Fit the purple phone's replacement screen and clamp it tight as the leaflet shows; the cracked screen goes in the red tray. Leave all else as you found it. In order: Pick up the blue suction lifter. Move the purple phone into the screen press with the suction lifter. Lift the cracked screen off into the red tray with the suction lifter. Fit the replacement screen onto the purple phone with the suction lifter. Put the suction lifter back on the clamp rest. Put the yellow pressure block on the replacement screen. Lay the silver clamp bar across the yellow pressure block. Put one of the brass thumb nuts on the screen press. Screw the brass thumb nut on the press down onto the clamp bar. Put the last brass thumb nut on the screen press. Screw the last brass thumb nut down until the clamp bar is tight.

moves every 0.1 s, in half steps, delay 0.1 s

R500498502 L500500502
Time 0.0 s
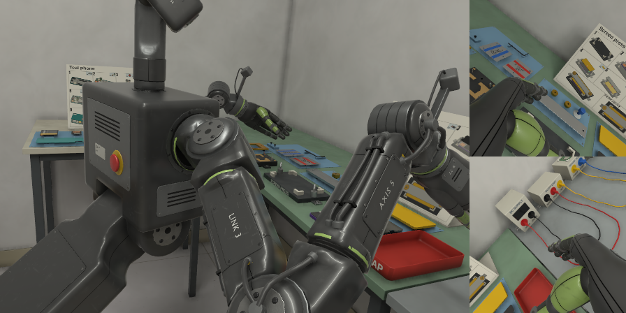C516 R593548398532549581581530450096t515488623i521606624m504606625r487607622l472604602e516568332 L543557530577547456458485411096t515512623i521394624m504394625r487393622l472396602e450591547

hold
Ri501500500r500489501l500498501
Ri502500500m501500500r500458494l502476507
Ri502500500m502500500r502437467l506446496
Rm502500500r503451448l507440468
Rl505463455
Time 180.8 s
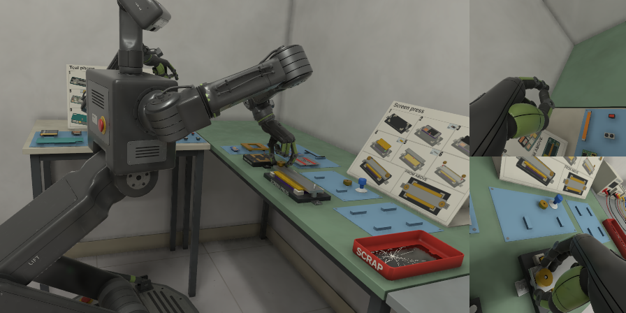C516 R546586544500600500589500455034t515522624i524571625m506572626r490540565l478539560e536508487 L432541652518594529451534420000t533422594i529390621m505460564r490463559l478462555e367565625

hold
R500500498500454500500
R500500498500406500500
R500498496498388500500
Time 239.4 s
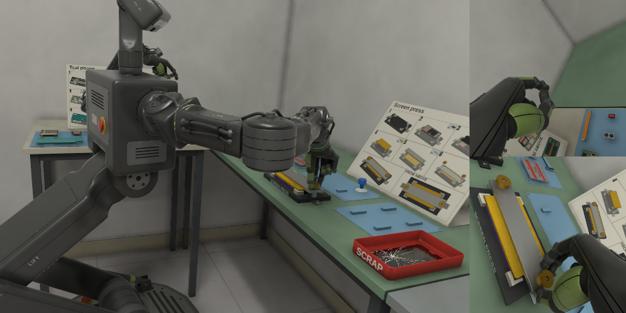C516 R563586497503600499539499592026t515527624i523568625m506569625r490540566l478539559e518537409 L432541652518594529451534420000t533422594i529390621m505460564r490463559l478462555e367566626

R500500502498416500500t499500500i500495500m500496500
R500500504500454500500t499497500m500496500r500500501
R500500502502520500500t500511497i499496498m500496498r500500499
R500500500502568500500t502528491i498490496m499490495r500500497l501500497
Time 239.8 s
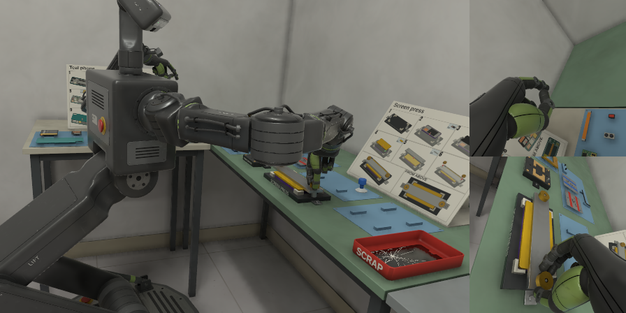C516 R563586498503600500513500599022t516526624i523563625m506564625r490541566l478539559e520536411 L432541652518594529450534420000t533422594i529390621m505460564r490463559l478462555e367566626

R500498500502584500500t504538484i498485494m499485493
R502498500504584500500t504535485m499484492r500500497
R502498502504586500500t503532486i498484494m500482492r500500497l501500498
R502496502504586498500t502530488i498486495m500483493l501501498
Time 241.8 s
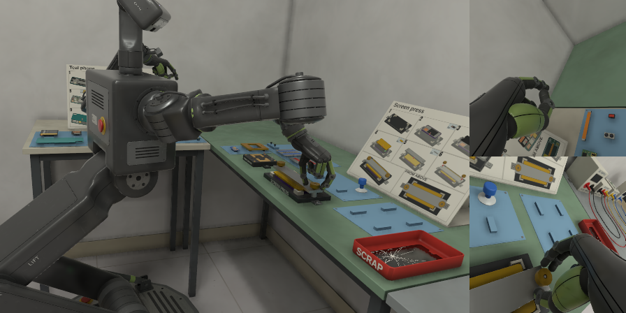C516 R563586497503600500596497474034t515523624i524572625m506572625r490540561l478539555e532524429 L432541652518594529450534420000t533422594i529390621m505460564r490463559l478462555e367566626

R500498500496392500500r500500502l501500502
R502500500498398500500r500500502
R502500500498404502500r500500502l500500502
R502500500498410502500t500501500i500497500m500499500r500501503l500500503
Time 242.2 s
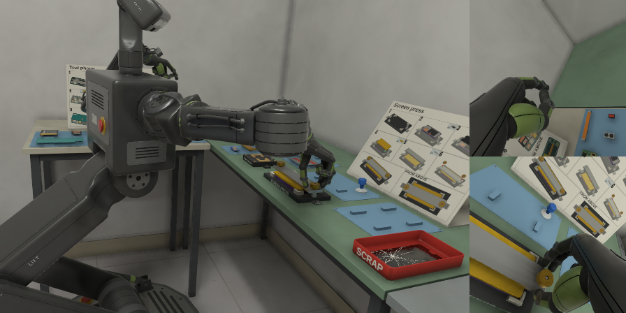C516 R563586498503600499588498548034t515522624i524571626m506572625r490539564l479539558e521535412 L432541652518594529451534420000t533422594i529390621m505460564r490463559l478462555e367566626

R502498500498414500500t500503499i500497499m500498499r500501502l500500502
R502500500498418500500t501510498i499494498m500495498r500501499l501500499
R502500500498418500500t500503500i500497500m500498500r499500500l501500500
R502500500498418500500t500498501i500500501r500500501
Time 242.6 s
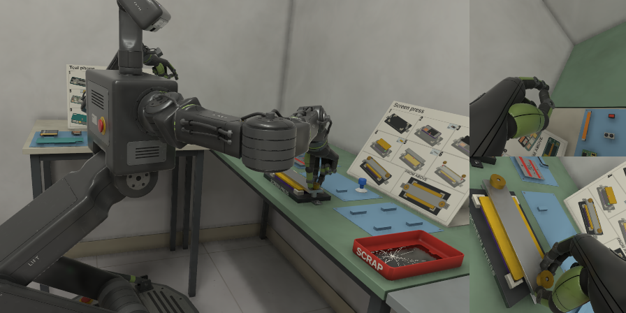C516 R563586498503600500544499590024t516528623i523566625m506568624r490540565l479540559e518538409 L432541652518594529451534420000t533422594i529390621m505460564r490463559l478462555e367566626

R502498500498416500500t499495501i500498501m500497501r500500501
R500500502498430500500i500496500m500496500
R500500502500492500500m500495500
R500500500502554500500t501514497i499494498m500495498r500500499l500500499
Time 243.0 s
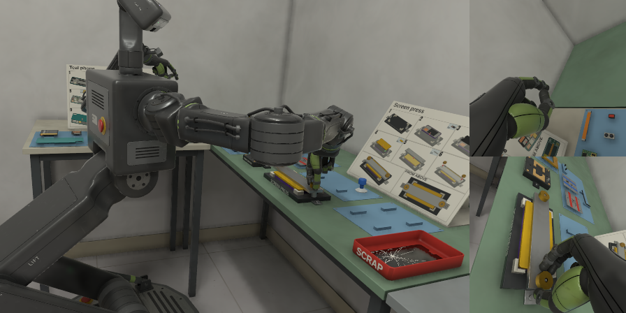C516 R563586498503600500507500600025t515523624i524563625m506565625r490540566l479539559e521536412 L432541652518594529450534420000t533422594i529390621m505460564r490463559l478462555e367566626

R500498498502582500500t500505500i500499500m500498500r500499500l500499500
R500496500504586500500t500502500i500499500
R502498500504586500500t502514496i499491497m499489496r500500499l500500499
R502498500504586500500t503528490i498484494m499482492r500500497l501500497
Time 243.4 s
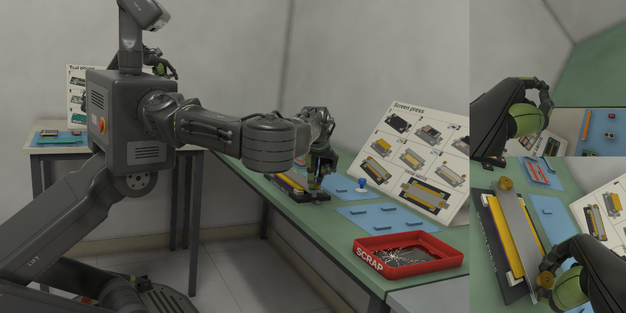C516 R563586498503600500563498578020t515528624i524561625m507566626r490540566l479539559e518538409 L432541652518594529451534420000t533422594i529390621m505460564r490463559l478462555e367566626

R502498498502588498500m499481491
R504498498502592498500t503524492i498488496m499481492r500500497l501500497
R504498496504598500500t505521493i497491497m498484494r500500497
R504498494504604500500t506517495i498494498m498486495r500500497l500500498e558456573
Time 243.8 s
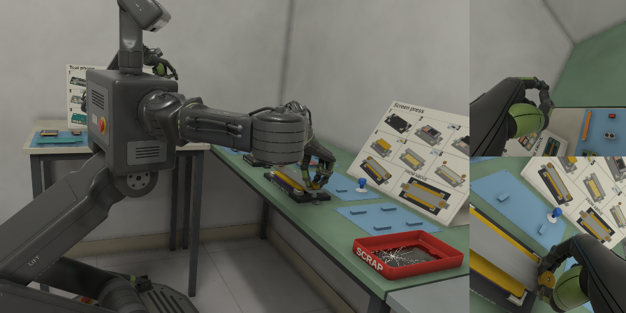C516 R563586499503600501597497523016t512530623i524557624m507566626r490539562l479539555e525534416 L432541652518594529451534420000t533422594i529390621m505460564r490463559l478462555e367566626

R502498492502608500500t507512497i498496499m498487495r500500497l500500498
R500498492502614500500t508509498i499498499m499488495l500501498
R497500488502618502500t505505499i499500500m499489496r500501497l500501498e549472604
R495500486502618502500t501501499m500492497r500501499e537470598
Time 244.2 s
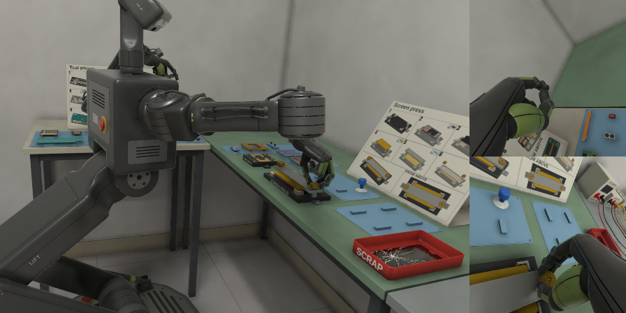C516 R564586499504600502584497446014t518533623i524557624m507568627r491540558l479540553e537527436 L432541653518594529450534420000t533422594i529390621m505460564r490463559l478462555e367566625

R491500488502616504500t497499500m500497499r500500501l500499500e524460591
R488500491500600504500t497499500i500500499m500501500l500499501e512456576
R490498494498526502500t497498500i500500499m500504500e499470524
R492498494494442504500t499496500i499501499m500505500e488492469
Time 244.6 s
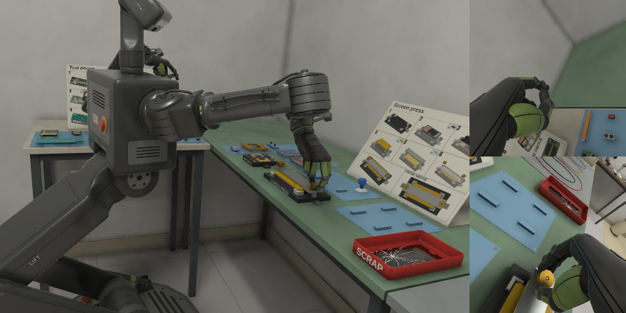C516 R564586498505600501541499409021t516529624i525562625m507569627r491540559l479539553e540519449 L432541652518594529450534420000t533422594i529390621m505460564r490463559l478462555e367566625

R494500494494398504500t499492500i500508499m499505499r500500502l500500503e479506431
R496500496494390502500t499492501i499509500m499501499
R498500500496388502500t500496501i499508500r500500502l501499503
R500500500496388502500t500500501i499503501r500500502l501500502
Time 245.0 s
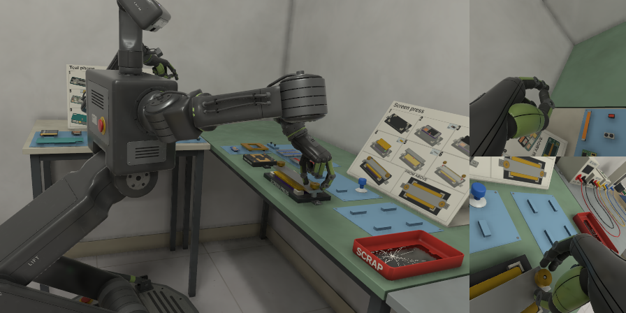C516 R563586497503600500593497463036t515521624i524572625m506573626r491540561l479539556e534523432 L432541652518594529450534420000t533422594i529390621m505460564r490463559l478462555e367566625

R500500500496390500500i500499500m500499499r500500502
R500500498496394500500t500501500r500500502l500500502
R500500498496400500500i500499500m500499500r500500502
R500500500496406500500
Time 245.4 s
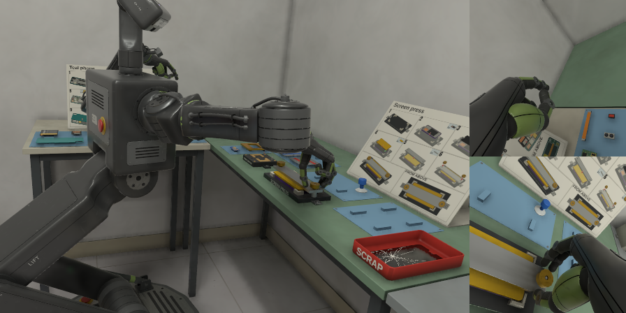C516 R563586497503600500592498539034t515522625i524571625m506572625r491539564l479538558e522534413 L432541652518594529450534420000t533422594i529390621m505460564r490463559l478462555e367566626

R502500500498412500500t500503499r499501502l500501501
R502500500498416502500t500508499i499497500m500497499r499501500l500501499
R502500500498418502500t500502500i500499500m500499500r500501501l500501501
R502498502500442500500t500498500i500499500r500500501l500500501
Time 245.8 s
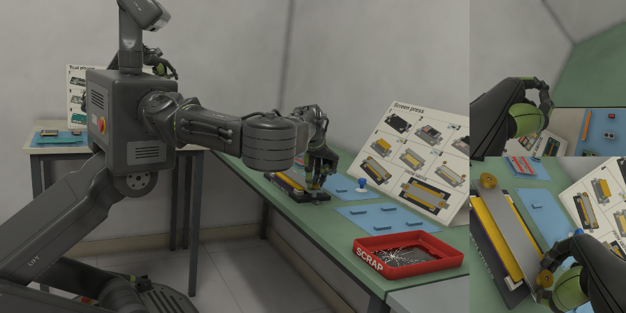C516 R563586498503600499552499586027t515527624i523570625m506570625r490540565l479539559e518538409 L432541652518594529451534420000t533422594i529390621m505460564r490463559l478462555e367566626

R502498502502474498500
Rt500498500
hold
Rt500501500i500499500m500499500
R500502498t500503500i500498500m500498500r500500499l501500499
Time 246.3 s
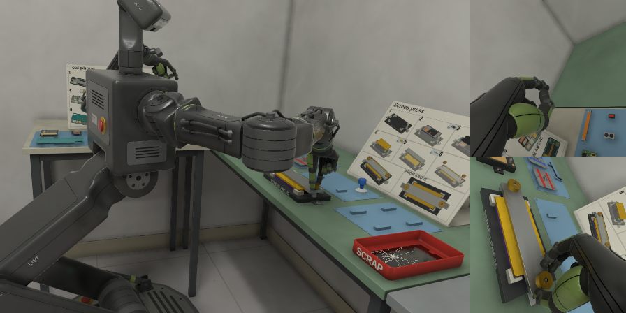C516 R563586498504600501541498591031t515524624i524570625m506570625r490540566l478539560e518538409 L432541652518594529451534420000t533422594i529390621m505460564r490463559l478462555e367566626

R498504498498500500500t500501500i500499500r500500499l501500500
R498504500t500504500i500495500m500495500r500500501
Rm500495500r500500501
Rt500504500i500495500m500495500
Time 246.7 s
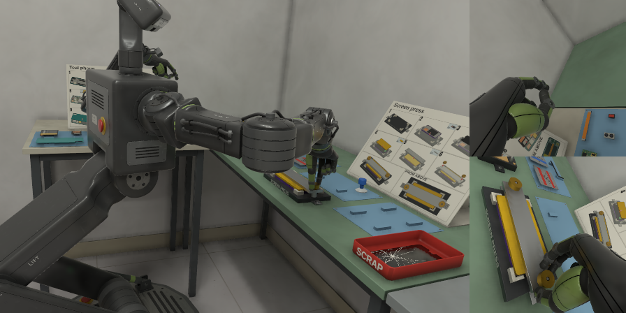C516 R563586498504600500541498591023t515527624i524565625m506566626r490540566l479539560e518538409 L432541652518594529451534420000t533422594i529390621m505460564r490463559l478462555e367566626

Rt500499500i500495500m500500499
Rt501512497i499495498m500493497r500500499l500500499
Rt503528490i498489496m500486494r500500497l500500497
Rt503530488i498488495m500484493
Rr500500497l501500497
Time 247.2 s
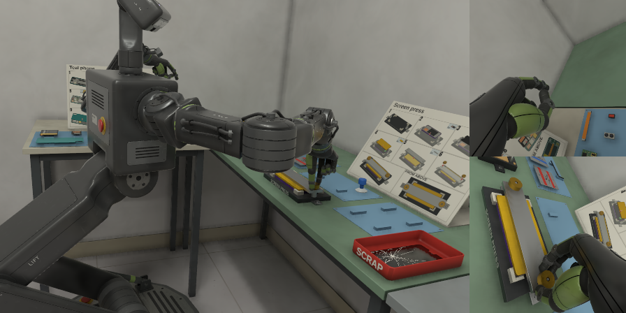C516 R563586498504600500541499591019t515529624i523562625m507565625r490540564l479539558e518538409 L432541652518594529451534420000t533422594i529390621m505460564r490463559l478462555e367566626

R502498500502516500500t504532486i498486494m499482492r500500497l501501497
R502498500502540500500t504535484i497484494m498480491r500500497
R502500500502554500500t505536483r500500497l500500498
R504498498502556500500t505535484i497486495r500500497l500500498
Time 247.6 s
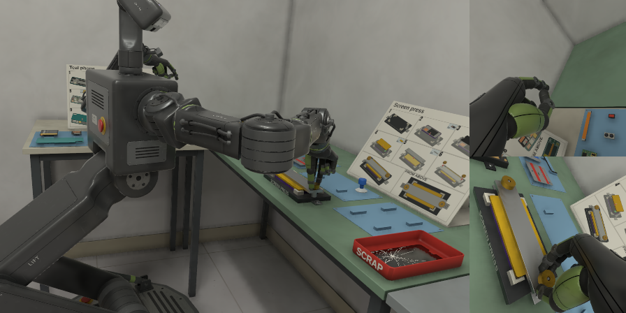C516 R562586498503600500557498582016t516532623i523559624m507566625r490540561l479540555e518538409 L432541652518594529451534420000t533422594i529390621m505460564r490463559l478462555e367566625

R508498496502542500500t503531486i498489495l500500498
R508498496500520500500t504529487i498489496r500501498l500501498
Rt505528488i499491496m499480491
R502500498500500500500t505526489i499492497m499481492r500501499l500501499
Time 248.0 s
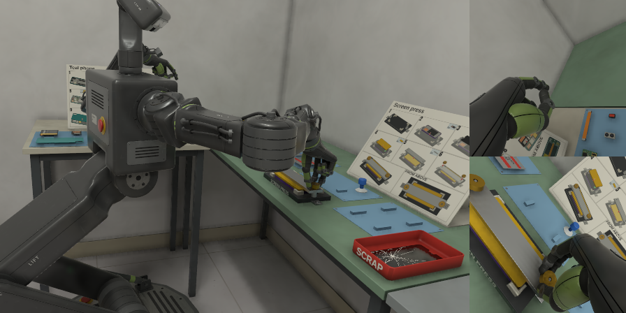C516 R562586498503600500574498567016t514532623i523559624m506567626r490540558l479540552e518538409 L432541652518594529451534420000t533422594i529390621m505460564r490463559l478462555e367566626

Rr499501499l500501499
hold
Rm500481491r500501499
Rr500501499
hold
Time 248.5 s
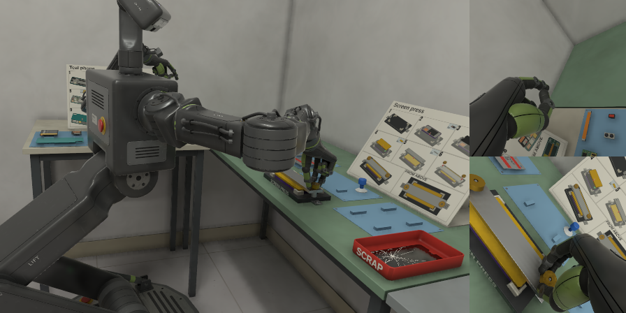C516 R562586498503600501574497567016t514532623i523558624m507567626r490542556l478542551e518538409 L432541652518594529451534420000t533422594i529390621m505460564r490463559l478462555e367566626

R502500498500514500500t505525490i499493497r500501499
R502500498500532500500
R502500498500532500500t505524491i498494498m498481492
hold
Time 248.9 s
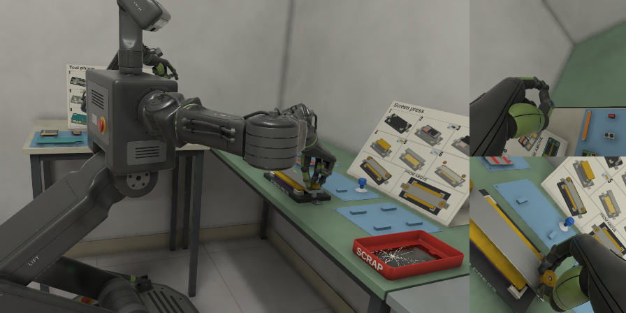C516 R562586498503600501583497555015t514532623i524558624m508567626r490543556l478542551e520537411 L432541652518594529451534420000t533422594i529390621m505460564r490463559l478462555e367566625

R504498496500506500500
Rt501519492m498480491
Rt500518493
R504500494500510500500
R504500494500526500500i500496498
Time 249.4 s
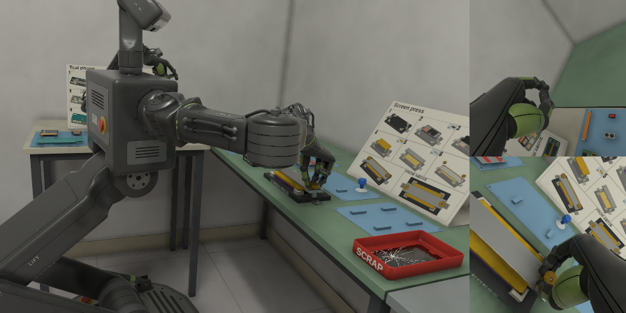C516 R562586499503600501585496553011t518535623i522557624m506567626r490543556l478542551e520537411 L432541652518594529451534420000t533422594i529390621m505460564r490463559l478462555e367566625

R504498494500526500500t500518493
Rt500521492i500494498m499477490
R504500490498506502500t498518493m499476490
Ri499498500m500476489
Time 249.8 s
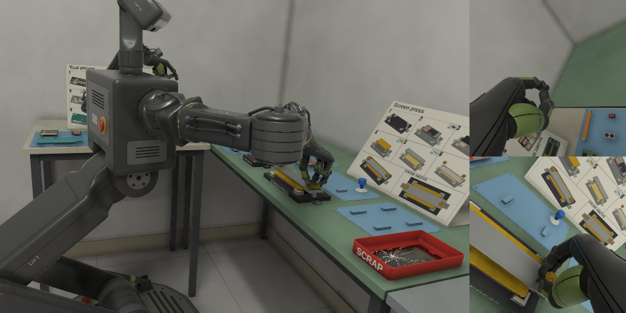C516 R562586500504600502591496542004t520540621i523553622m505566626r490543556l478542551e522536413 L432541653518594529451534420000t533422594i529390621m505460564r490463559l478462555e367566626

R500500496500500500500t495512495i499497499m501481492
hold
R500500496m498480491
Rt495513495i499496499m499479491
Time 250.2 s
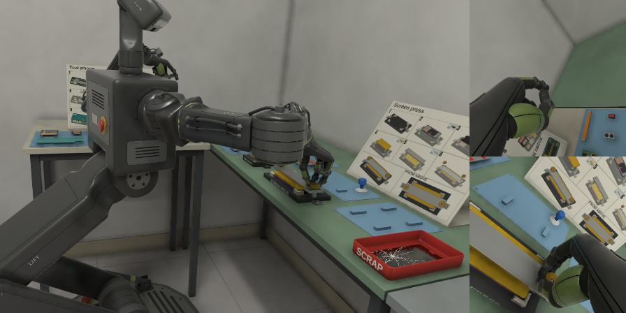C516 R562586500504600502590496542004t519540622i522552622m506566626r490543556l478542551e522536413 L432541652518594529450534420000t533422594i529390621m505460564r490463559l478462555e367566626

Rm500478490
R500500498500500500500
hold
Rt495516494i500496499
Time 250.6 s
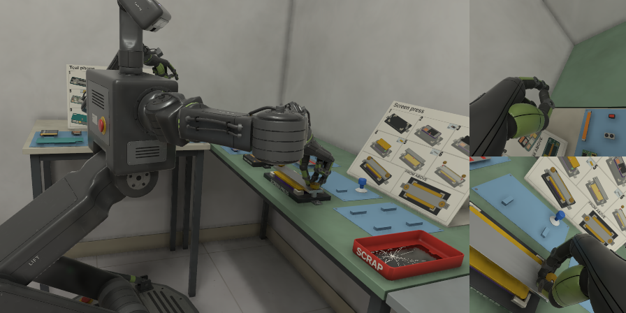C516 R562586500504600502590495543003t518539622i522551622m508564626r490543556l478542551e522535413 L432541652518594529450534420000t533422594i529390621m505460564r490463559l478462555e367566626

hold
Rm496480491
R502500494
Rt498514494m497482492
Rt500506498i500499499m499492497
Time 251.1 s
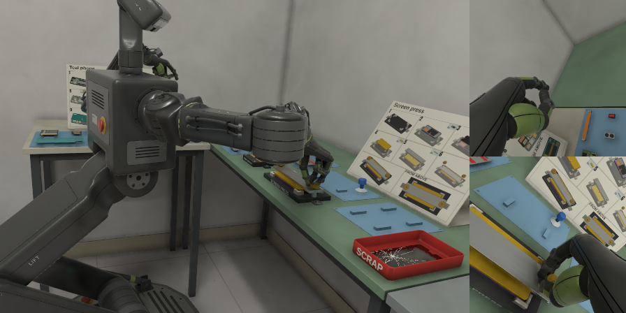C516 R562586501504600502590495543001t516539623i522550622m508562626r490543556l478542551e523535413 L432541652518594529451534420000t533422594i529390621m505460564r490463559l478462555e367566625

Rt501499500i500501500m501501500
Rt500497500i500503500m501503499
Rt499496500i500505501m501504499
Rt498487501i501515502m499509499r500500503l500500502
